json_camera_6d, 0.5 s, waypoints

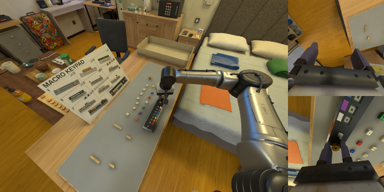R 120 3 618, 0 59 81, -100 5 -4, 27. L -449 224 126, 0 58 81, 87 -40 29, 94. Base. Head -30 54. Camera 571, 0 -58 -81
{"right": {"position": [0.120, 0.003, 0.618], "rotation": [0.067, 0.809, -0.584, -0.998, 0.052, -0.042], "gripper": 0.027}, "left": {"position": [-0.449, 0.224, 0.126], "rotation": [-0.496, -0.705, 0.507, 0.868, -0.403, 0.290], "gripper": 0.094}, "base": [0.000, 0.000, 0.000], "head": [-0.518, 0.947]}

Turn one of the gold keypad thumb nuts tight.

{"right": {"position": [0.120, 0.003, 0.619], "rotation": [0.074, 0.809, -0.583, -0.997, 0.059, -0.046], "gripper": 0.019}, "left": {"position": [-0.449, 0.224, 0.126], "rotation": [-0.496, -0.704, 0.507, 0.868, -0.403, 0.290], "gripper": 0.094}, "base": [0.000, 0.000, 0.000], "head": [-0.516, 0.947]}
